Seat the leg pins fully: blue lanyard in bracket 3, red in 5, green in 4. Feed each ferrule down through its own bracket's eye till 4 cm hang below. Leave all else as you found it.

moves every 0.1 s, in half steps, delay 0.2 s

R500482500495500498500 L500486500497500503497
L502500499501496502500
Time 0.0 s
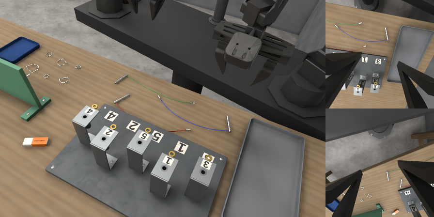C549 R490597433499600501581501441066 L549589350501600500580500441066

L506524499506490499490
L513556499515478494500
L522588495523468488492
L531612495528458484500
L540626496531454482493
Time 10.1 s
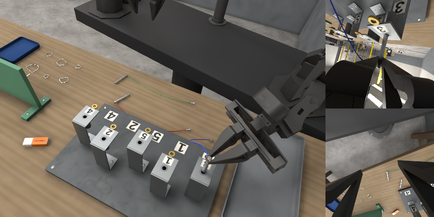C549 R490597433499600501581501441066 L529601305416539463538493408007

L500488496
hold
hold
hold
hold
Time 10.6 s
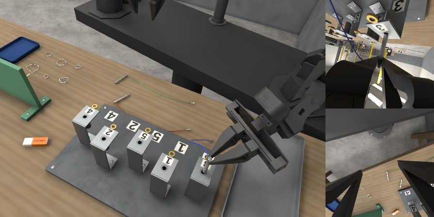C549 R490597433499600501581501441066 L529600304416538462538493408007

hold
hold
hold
L498464501495500504500
L497446503492500506500
L494462502493500505500
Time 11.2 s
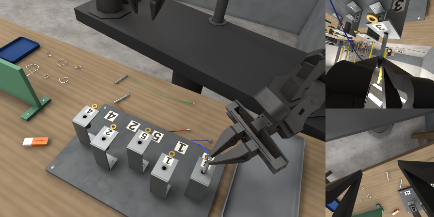C549 R490597433499600501581501441066 L529600304416538462538493408007

L493482503497502503500
L494486501
hold
L496488500
hold
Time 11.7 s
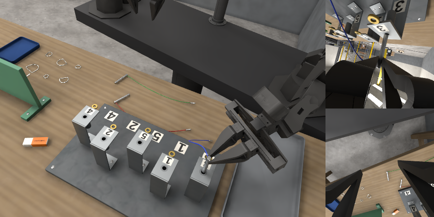C549 R490597433499600501581501441066 L529600304416538463537493408007

hold
L500462496494500507500
L502442495492500508500
L503460492494500507500
L501482493497500503500
L499488494497500503500
L498490496499500503500
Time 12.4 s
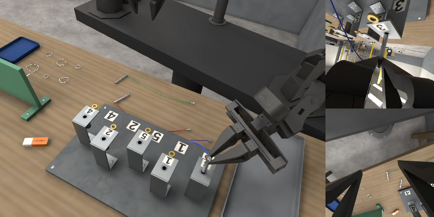C549 R490597433499600501581501441066 L529600304415538463538493408007

hold
hold
hold
L495462498493500505500
L492446497492500508500
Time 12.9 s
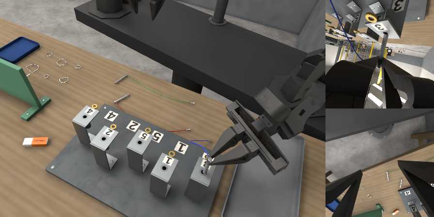C549 R490597433499600501581501441066 L529600304415538463538493408007

L491462499493500505500
L492484501497502503500
L493492503499502503500
hold
L494494502
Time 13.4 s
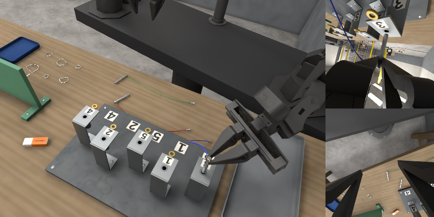C549 R490597433499600501581501441066 L528600304415538463537492408007

hold
hold
L497492503
L498496505
L499500507
L501510506500500500500
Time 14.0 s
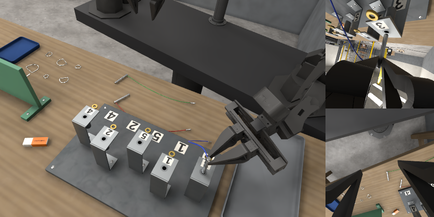C549 R490597433499600501581501441066 L528600304415538463537493408007

L507526506502500499500
L511544506504498498500
L514556507
L513560505504498498500
L513570505
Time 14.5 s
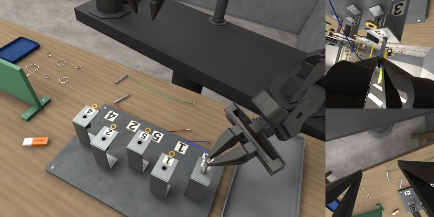C549 R490597433499600501581501441066 L529604304416538463538492408007

L513580505
L513582505
L510558502506498493500
L504514498502500499500
L498480494498500505500
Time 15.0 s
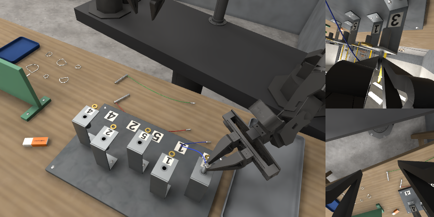C549 R490597433499600501581501441066 L529610305415536462538492408007

L498474494496500506500
hold
hold
L498474494496500506511
hold
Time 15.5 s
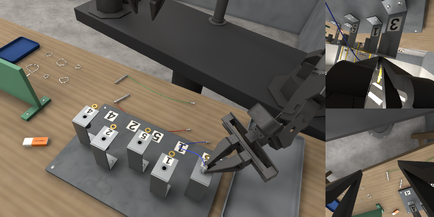C549 R490597433499600501581501441066 L529610304415536462538493408007

hold
L498476494
L498474496
L510462502
L521448513493502505500
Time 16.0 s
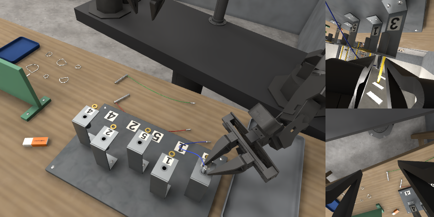C549 R490597433499600501581501441066 L530610304415536462538493408018

L526436535499508507503
L521428563503518512505
L501430600514532513500
L484436631523542512504
L471438650528550505500
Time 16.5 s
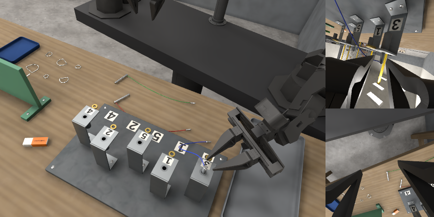C549 R490597433499600501581501441066 L532606312412536470532499405023

L464438659532552497504
L466440658532548488500
L466440654531544480503
L467440651528538473500
L468448649524532466500
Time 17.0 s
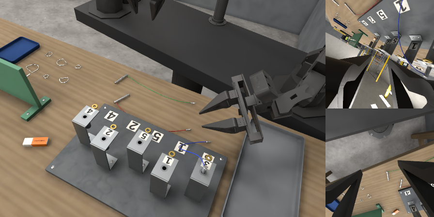C549 R490597433499600501581501441066 L528602337410542504506523403034

L458472640520526456500
L443496625517518449500
L420520598510508443500
L400548571504500439503
L385560552496490441500
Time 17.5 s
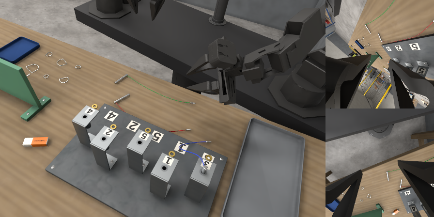C549 R490597433499600501581501441066 L520600364429564529501543410034

L379562543488482446500
L377564538479472452500
L378564535474466459500
L377564533468458470500
L381562532465454478500
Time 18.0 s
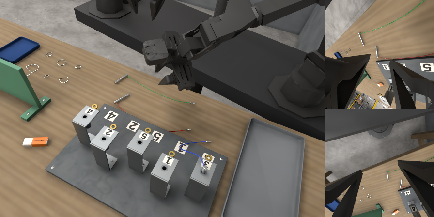C549 R490597433499600501581501441066 L497615375458589518533533412037

L396550527467458490500
L418534522472466497500
L446514512481480502500
hold
L484486503
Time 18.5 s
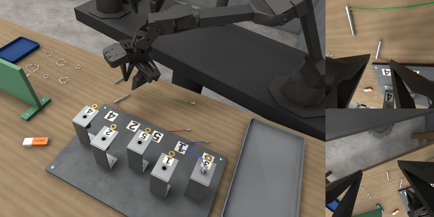C549 R490597433499600501581501441066 L480627379468594491558513420037

hold
L491484499498500505490
L483496490
L473512479500500504488
L466528471501500506500
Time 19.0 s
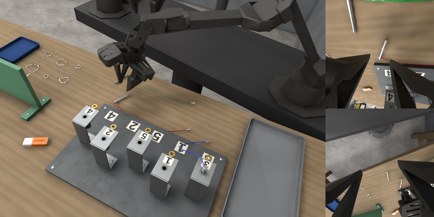C549 R490597433499600501581501441066 L478629380468594488560510421027

L469536468
L478538475500500504500
L486534482499500503500
L490518491
L491500495498500505480
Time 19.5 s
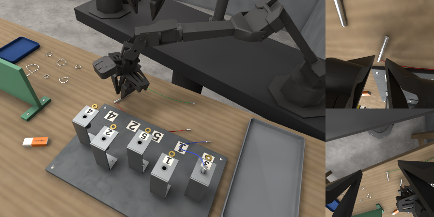C549 R490597433499600501581501441066 L475639375469594488560510421020

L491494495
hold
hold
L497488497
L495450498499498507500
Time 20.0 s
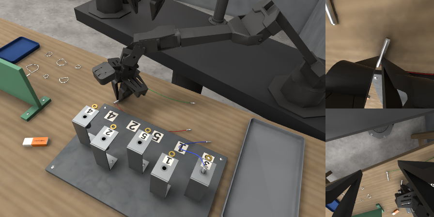C549 R490597433499600501581501441066 L474640375468594488560510420007

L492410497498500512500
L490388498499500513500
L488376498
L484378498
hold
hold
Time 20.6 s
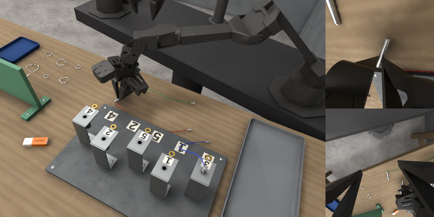C549 R490597433499600501581501441066 L474636375468594488560510421007

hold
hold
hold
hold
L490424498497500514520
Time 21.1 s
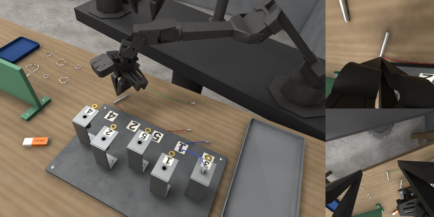C549 R490597433499600501581501441066 L474633375468594488560510421000

hold
hold
hold
L490432498499500513500
L488464498499496509500
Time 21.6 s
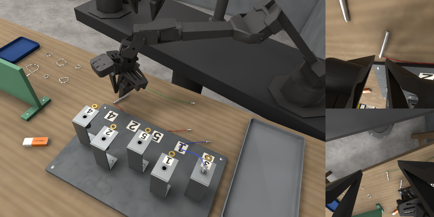C549 R490597433499600501581501441066 L474633375468594488560510421020

L488502497498494505500
L489526496499492503500
L492546497498494501500
L493540499
L494528501
hold
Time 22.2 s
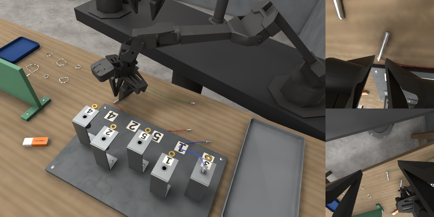C549 R490597433499600501581501441066 L473638374469594486563510423020

L496510502501500502479
hold
hold
hold
L499502503
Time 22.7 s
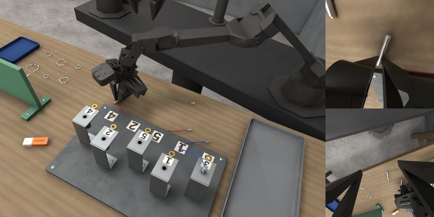C549 R490597433499600501581501441066 L473640374468594486563510423007

L496458502500500504500
L492412501500502511500
L492390501
L489376500
L487380499
L488394497
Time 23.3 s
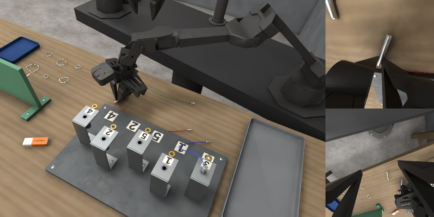C549 R490597433499600501581501441066 L473638375469594487563509423007

hold
hold
hold
hold
hold
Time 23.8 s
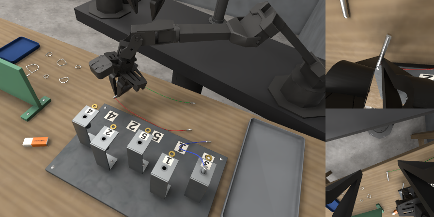C549 R490597433499600501581501441066 L473634375469594487563510423007

L499426498498488512500
L512432497501474508500
L526432500503454507500
L538434501504442505500
L543434503503434507500
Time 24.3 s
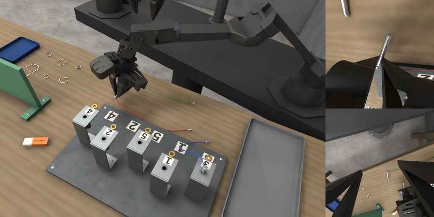C549 R490597433499600501581501441066 L475633374471594485569510428007

L545434504501430508500
L545436504499428509500
L544436507498428510500
L546438506497428512500
L544440505495432513500
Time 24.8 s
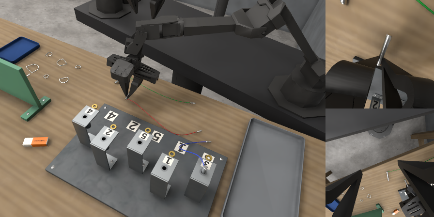C549 R490597433499600501581501441066 L485633374484595475596509474007

L537450504494442516500
L525466502493456514500
L515502500495474509500
L506532499497488503500
L500534500498496501500
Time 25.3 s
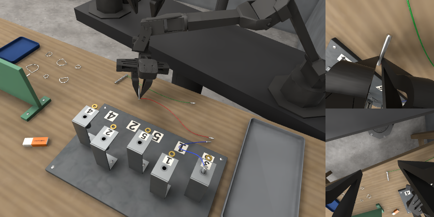C549 R490597433499600501581501441066 L492635375493594468599511510007

L496530502
hold
L496506502
hold
hold
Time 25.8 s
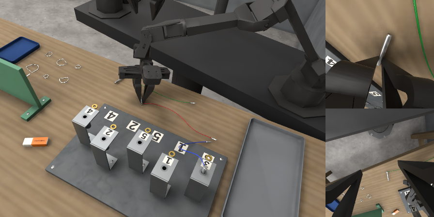C549 R490597433499600501581501441066 L493640375494594466599511513007

hold
L497506503501500502513
hold
L502508504
L503508503501500497500
R490474502492494497497 L501484502500500500500
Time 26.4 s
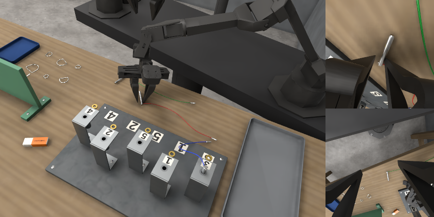C549 R490597433499600501581501441066 L492639375492594466598513513019

R472464506488484497500 L494442501501500506500
R443456509483468496492 L490410498501500508500
R409444515477452497500 L492388497505498511500
R382440520476440500493 L494398496516498506504
R367440525475434502500 L498430494530496500500
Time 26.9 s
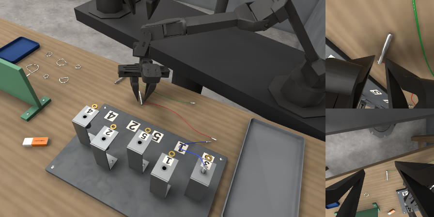C549 R482596434500600497591499458049 L493636375495594468599510513021

R373444524476438504497 L499456494547498497504
R396452521478450505500 L499472494558498499500
R426460516482466503500 L499486494565500500503
L498482494568500506500
L496480495568502512504
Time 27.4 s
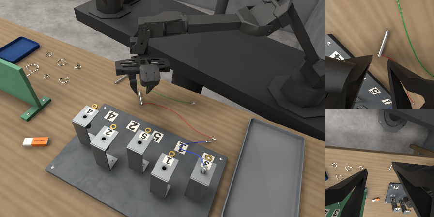C549 R463592437500599489600499493046 L493631375499600496599502515031

L496484495568502516500
L498484494561504520500
L498484494547502519500
L501488497532502514500
L497488499519500509500
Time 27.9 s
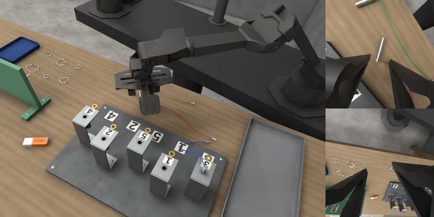C549 R461592438500599488600500496046 L493630374492592538599503513035

hold
hold
hold
L494508502501500502490
L490526507501500502485
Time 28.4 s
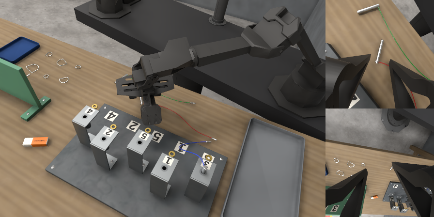C549 R461592438500599488600500496046 L493631374490589545599504514035

L488544507
L490550511
L493544509
L495532509
L496516506
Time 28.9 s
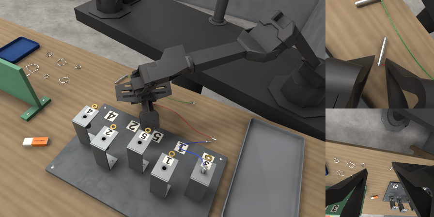C549 R461592438500599488600500496046 L492640375490589545599504514020

hold
L498504505499502503479
hold
hold
hold
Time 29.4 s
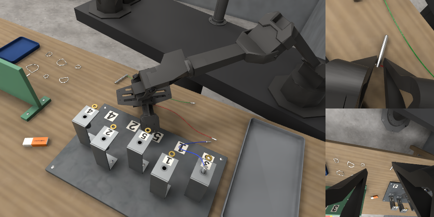C549 R461592438500599488600500496046 L492640375489588546599505514007

L496482502497502503500
L495442498495502509500
L494414496492502512500
L494396496
L492390497
L488400498
hold
